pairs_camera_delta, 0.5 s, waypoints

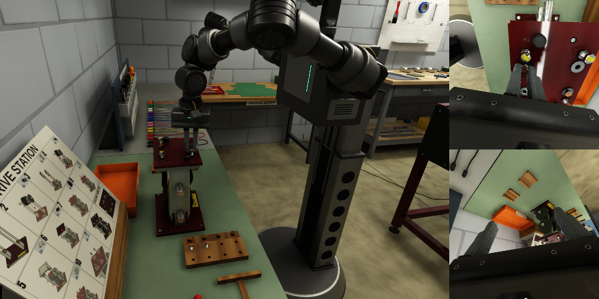R -119 -321 1284, -18 98 -3, 95 17 -26, 100. L -104 -6 859, -4 90 43, -100 -3 -4, 12. Camera 1394, 4 -90 -43

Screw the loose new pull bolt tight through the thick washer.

R: position x=+0 y=+0 z=+0 | L: position x=+6 y=+1 z=-1 rotation rx=-2.3 ry=+47.2 rz=+22.7 grip=+15
